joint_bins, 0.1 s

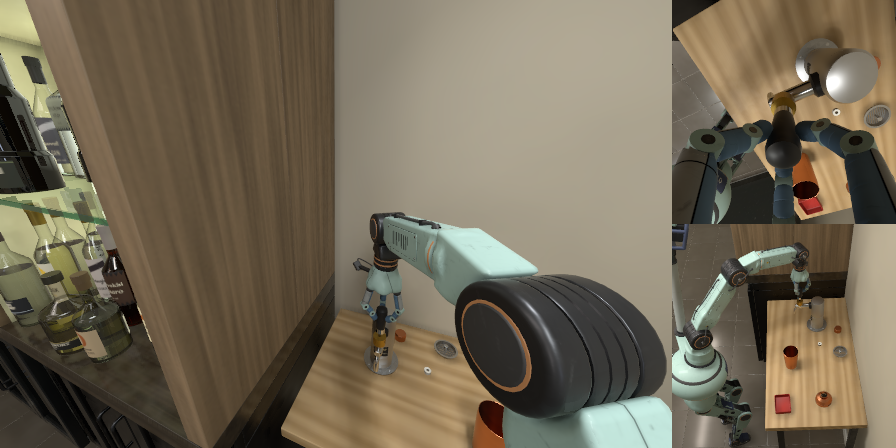R joints -7 26 67 -1 79 83, 555 68 286, 0 -1 -100, 24 -97 0, 25, tips 0 -21 146, 17 11 146, -18 10 146. Torso joints 258. Camera 67 208 727, 94 -3 -34, -3 -100 0

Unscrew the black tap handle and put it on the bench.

128 127 129 128 127 85 17 128 128 128 128 128 128 128 128 128 128
